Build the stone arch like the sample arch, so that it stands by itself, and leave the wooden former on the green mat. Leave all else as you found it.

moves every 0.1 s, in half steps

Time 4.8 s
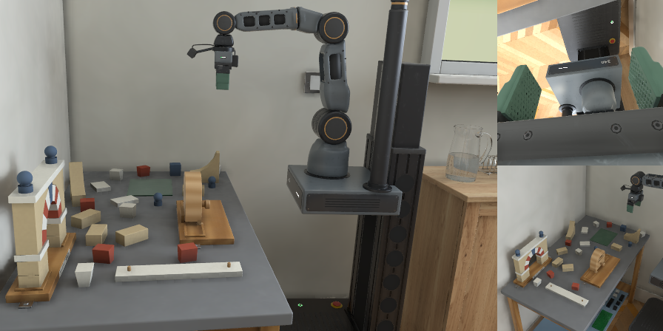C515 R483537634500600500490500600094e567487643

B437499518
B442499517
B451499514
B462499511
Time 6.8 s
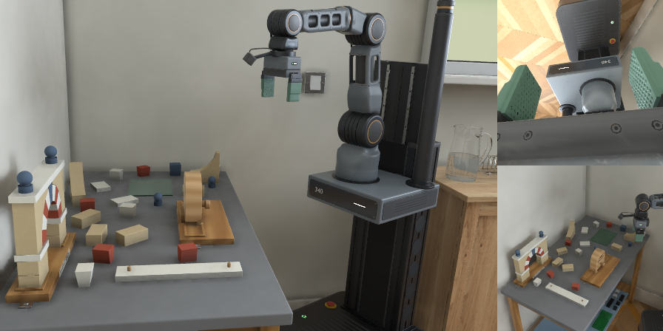C515 R524537572500600500436500577094e588487628

B516501577
B515501571
B514501565
B512501557
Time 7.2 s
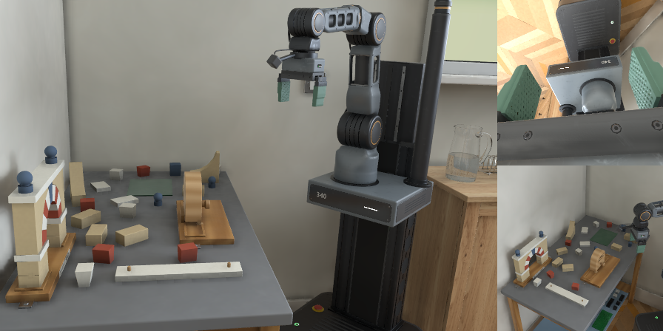C515 R536537552500600500421500562094e586487620

B510501546
B508501535
R499500502 B506501524
B503500514
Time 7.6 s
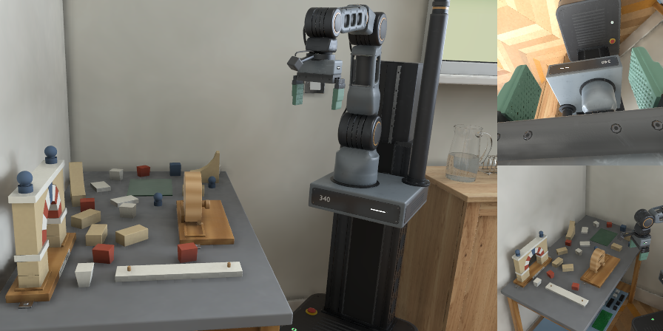C515 R544537543500600500415500552094e587487616

R497498503 B502500502
R499500502 B504500489
B509500474
R498502499 B514500460
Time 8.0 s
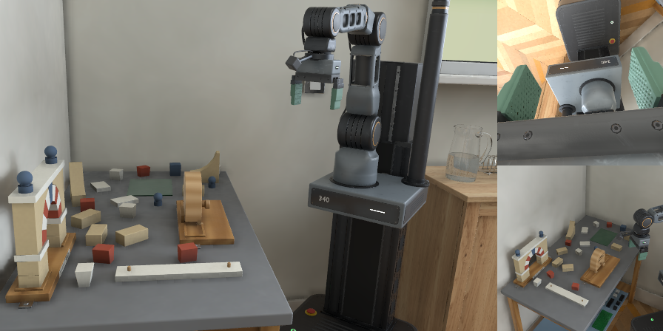C515 R541537543500600500416500554094e585487614

R497500500 B518500448
B522499438
R497500500 B525499429
B527498423
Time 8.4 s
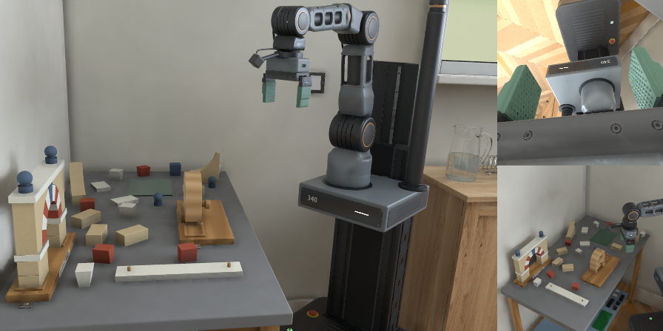C515 R521537547500600500426500567094e577487610

B527498421
B528498420
B527498424
B526498428
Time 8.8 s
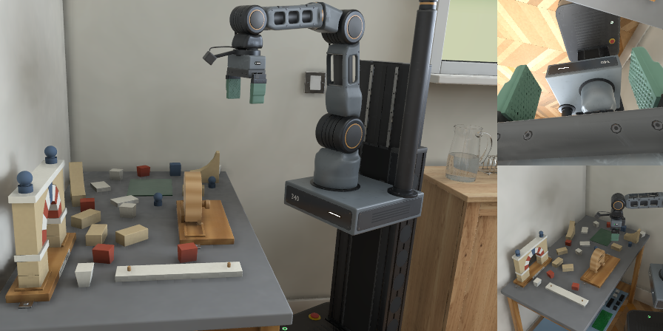C515 R496537557500600500443500582094e565487606

B523499436
B520499446
B515499457
B511499470
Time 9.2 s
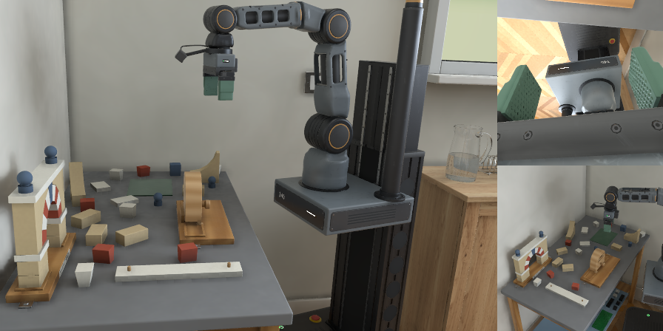C515 R480537568500600500457500590094e555487605

R503498500 B506500485
R503498497
hold
hold
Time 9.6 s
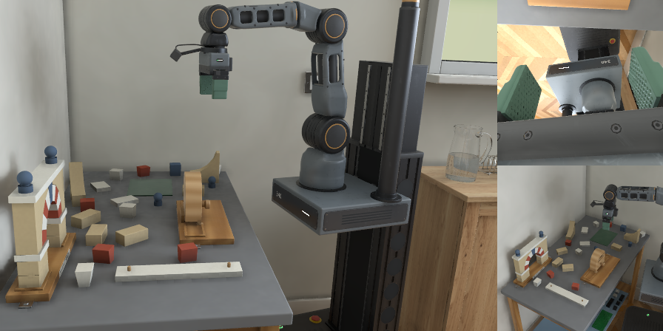C515 R477537570500600500460500592094e554487605

hold
hold
hold
B502500494
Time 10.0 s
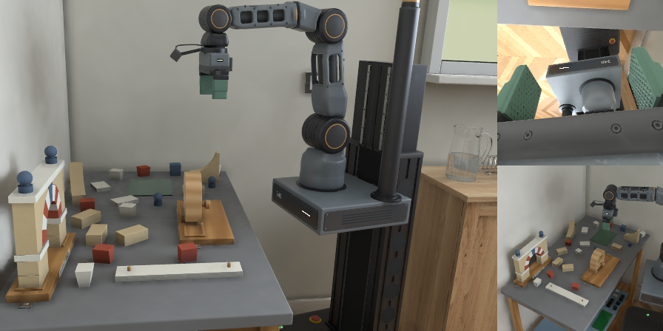C515 R477537570500600500460500592094e554487605

B507500479
B513500460
R496500502 B518499444
B519499438
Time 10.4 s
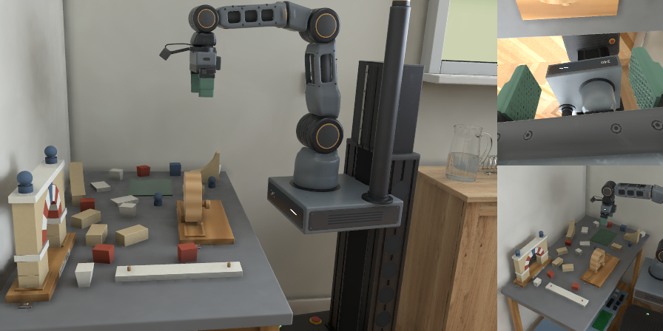C515 R467537580500600500471500596094e549487605

B518499442
B515499455
B510500473
R501500498
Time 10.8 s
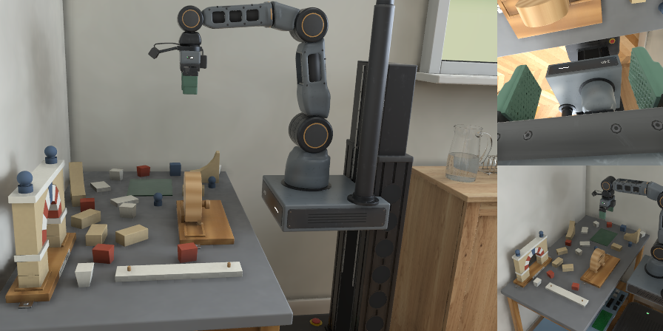C515 R459537591500600500482500598094e542487607

hold
hold
hold
hold
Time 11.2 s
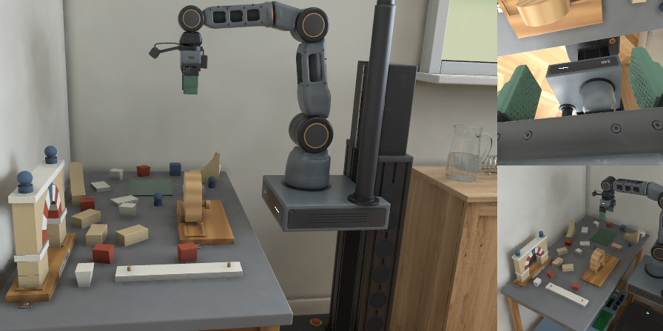C515 R459537590500600500482500598094e542487607

hold
R497524516500500497460
R495552533501500493500
R493580550502502486500
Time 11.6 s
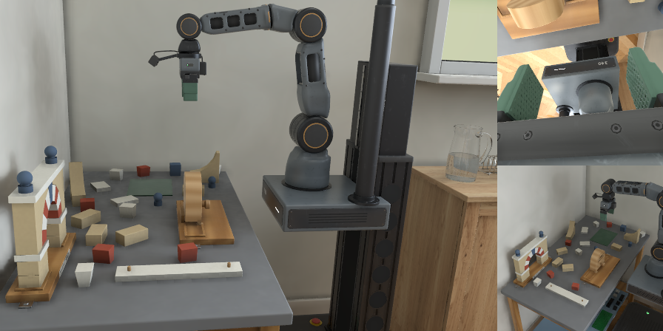C515 R459544594503600500482501598085e540487607

R494594559503502481500
R494606564504502480500
R495608567504502477500
R496608565505504476500
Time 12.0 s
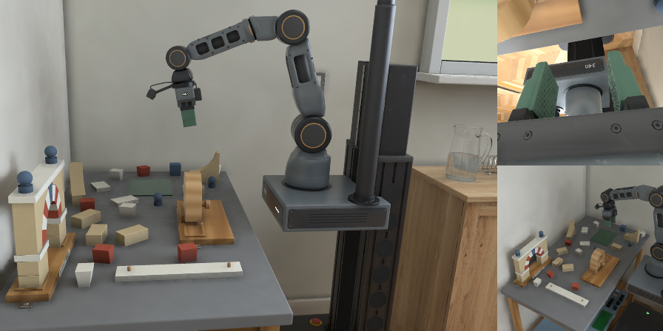C515 R457566608519598502484501599054e529489608

R496608565505504476500
R497608564505504476500
R497608564504502474500
R497610561504502477500
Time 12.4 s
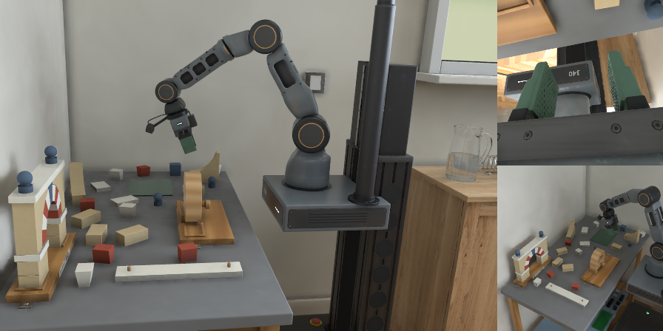C515 R457588621537593504486501599054e512496612

R499610555503502479500
R502600547503502481500
R503590540503502487500
R505572525502502491500
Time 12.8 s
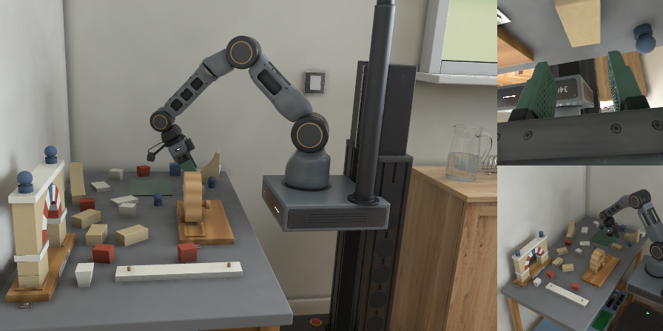C515 R457609631549587505488501599054e496508617

R507556514
R505530504
R504510501
hold
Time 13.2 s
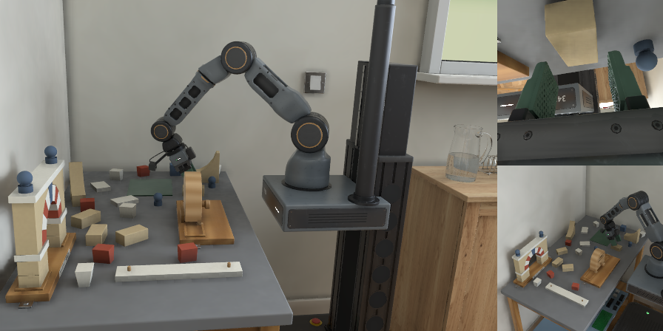C515 R458614632550587505489501599054e492512619

hold
R501514498
R503528500
R503532500
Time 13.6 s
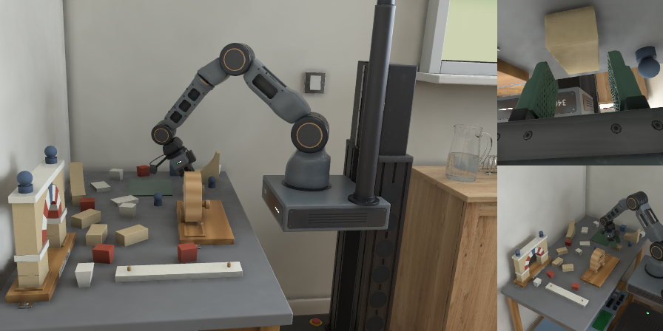C515 R458618632550587505489501599054e491513619

R503526500
R503520500
R503516500500500500460
R503510500500500500460
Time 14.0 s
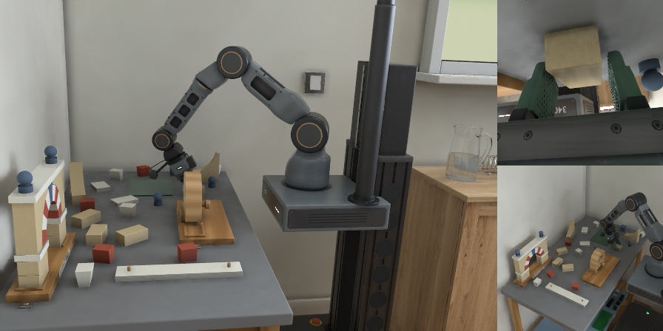C515 R459622632550587505489500599054e489516620

R500504500500500500460
R500502500
R500500500500500500460
R500500500500500500490
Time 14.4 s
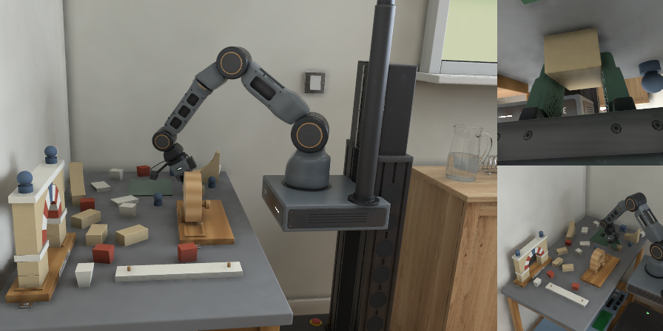C515 R459623632550587505489500599040e489516620

R500500500500500500490
R500500500500500500490
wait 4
R500478500
R498450499
R500418494
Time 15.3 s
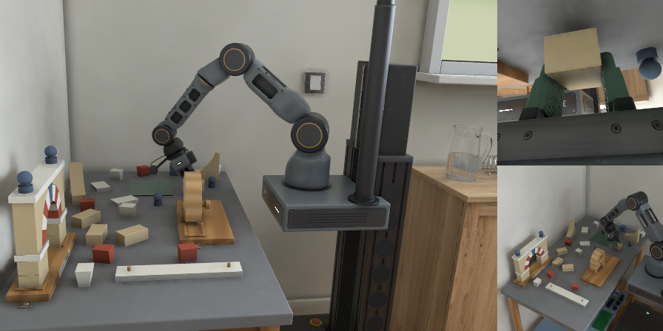C515 R459616632549587505489500599040e491513619

R502398486500498500500
R506392466500492500500
R509394444500484500500
R511404427500472497500
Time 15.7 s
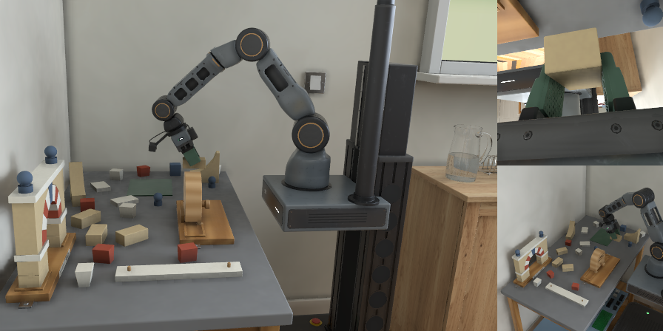C515 R460594623548587509480500598040e503502614

R514412417500462497500
R514422408500452500500
R515430401500446500500
R514440398498444499500
